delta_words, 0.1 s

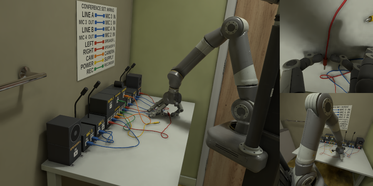R 224 567 1352, -3 98 17, -100 -1 -8, 20, tips 0 -23 158, 30 123 159, 0 21 160, -30 125 157. Camera 574, 2 30 95, 100 -7 0

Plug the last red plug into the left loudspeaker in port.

R down 3 tipaway 0 open 1t500500500i500502498m500500500r500500500
